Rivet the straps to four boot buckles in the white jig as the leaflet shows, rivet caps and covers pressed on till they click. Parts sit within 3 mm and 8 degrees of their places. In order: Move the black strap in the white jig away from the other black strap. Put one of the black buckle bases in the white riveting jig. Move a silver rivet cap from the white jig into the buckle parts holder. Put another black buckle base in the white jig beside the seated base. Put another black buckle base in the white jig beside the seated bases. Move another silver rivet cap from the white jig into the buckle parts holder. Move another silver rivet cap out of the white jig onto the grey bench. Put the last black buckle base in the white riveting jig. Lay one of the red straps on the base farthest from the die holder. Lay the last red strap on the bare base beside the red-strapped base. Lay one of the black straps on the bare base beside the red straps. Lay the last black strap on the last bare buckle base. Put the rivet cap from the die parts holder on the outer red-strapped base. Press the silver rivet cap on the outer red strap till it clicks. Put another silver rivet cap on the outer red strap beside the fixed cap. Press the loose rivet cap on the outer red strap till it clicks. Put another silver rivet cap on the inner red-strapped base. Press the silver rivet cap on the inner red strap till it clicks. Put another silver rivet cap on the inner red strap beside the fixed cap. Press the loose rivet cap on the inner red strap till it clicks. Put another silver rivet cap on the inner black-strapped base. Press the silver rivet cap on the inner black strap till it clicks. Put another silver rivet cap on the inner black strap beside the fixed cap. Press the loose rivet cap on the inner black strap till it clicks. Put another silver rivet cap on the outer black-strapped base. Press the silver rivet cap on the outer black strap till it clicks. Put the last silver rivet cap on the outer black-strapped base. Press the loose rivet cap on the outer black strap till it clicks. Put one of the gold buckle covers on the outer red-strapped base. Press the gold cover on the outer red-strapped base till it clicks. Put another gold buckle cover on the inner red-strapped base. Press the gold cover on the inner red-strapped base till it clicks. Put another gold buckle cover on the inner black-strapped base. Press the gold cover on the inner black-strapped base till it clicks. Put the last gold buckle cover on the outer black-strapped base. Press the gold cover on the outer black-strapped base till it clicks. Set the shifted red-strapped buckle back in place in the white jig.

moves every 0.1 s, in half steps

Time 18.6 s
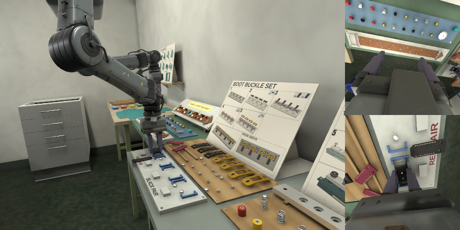C512 R477579461500600499406500467027e444485389 L473537571500600500533500406094e394489527

R508474469
R518476438
R526482418
R527490416503500501500
R521500435
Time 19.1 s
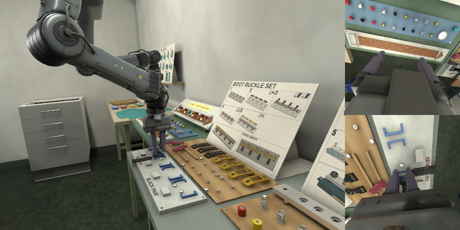C512 R483575443500600500406500467022e437481380 L473537571500600500533500406094e394489527

R513506459e489492487
R507504485
R499502498
hold
hold
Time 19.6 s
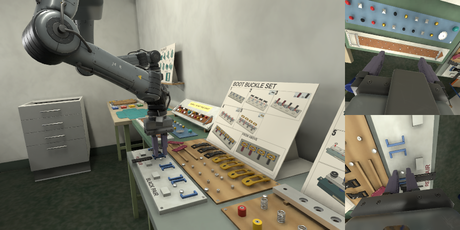C512 R484576440500600500406500467022e436480378 L473537571500600500533500406094e394489527

R504516501
R504530501
R503526501
R500514500
hold
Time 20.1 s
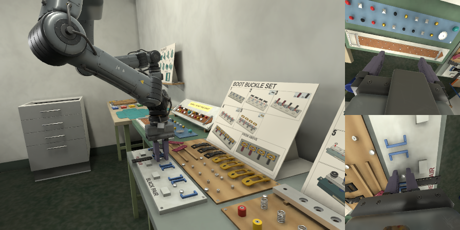C512 R485581440500600500406500467022e438481379 L473537571500600500533500406094e394489527

hold
R500500500500500500478
hold
hold
hold
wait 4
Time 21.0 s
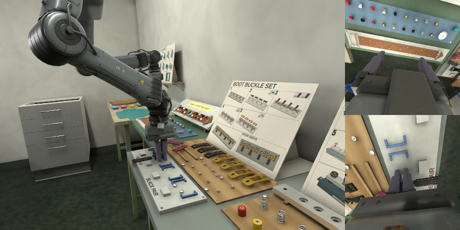C512 R485581440500600500406500467011e438481379 L473537571500600500533500406094e394489527

R500494500
R504488499500498500500
R525484493500482500500
R554484485500462500500
R586488473500440500500
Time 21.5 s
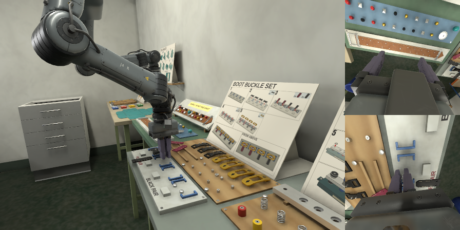C512 R491578438500600500411500454011e442481378 L473537571500600500533500406094e394489527

R601496468500426500500
R597504469500430500500
R582510475500440500500
R553514483500458500500
R530516489500476500500
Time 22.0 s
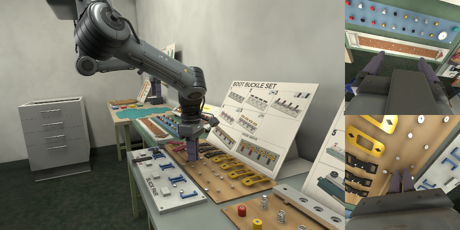C512 R514579431500600500452500412011e464479378 L473537571500600500533500406094e394489527

R513516495500490500500
R504512501
R499510503
R498506501
hold
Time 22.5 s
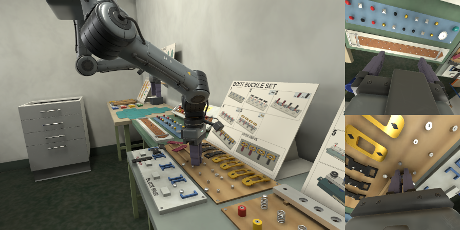C512 R515582430500600500456500410011e467479379 L473537571500600500533500406094e394489527

hold
R500500500500500500510
R500500500500500500506
hold
hold
hold
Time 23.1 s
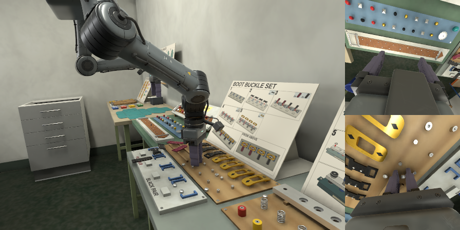C512 R515582430500600500456500410017e467479379 L473537571500600500533500406094e394489527

hold
hold
hold
R500492500
R501484502500498500515e493502498
R508480516500486500500
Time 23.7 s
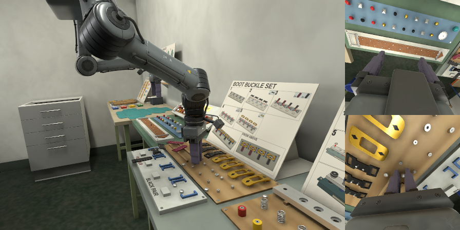C512 R516580431500600500458500409017e466479379 L473537571500600500533500406094e394489527

R516478539500472500500
R531478563500456500500
R537482578500444500500
R539486584500438500500
R537492580500440500500
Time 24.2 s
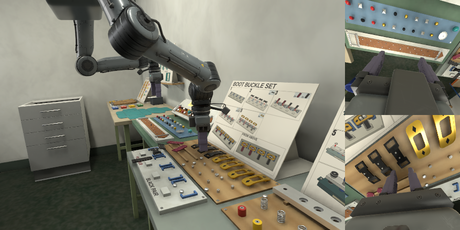C512 R524575450500600500505500400032e479479390 L473537571500600500533500406094e394489527

R532498571500448500500
R527504558500456500500
R519508540500470500500
R510508522500482500500
R503504509
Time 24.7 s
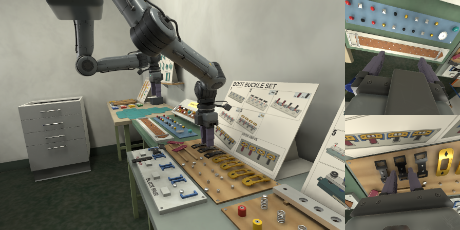C512 R530577462500600500536500407032e489477403 L473537571500600500533500406094e394489527

hold
R500500500
hold
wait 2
R500518500
R500534500
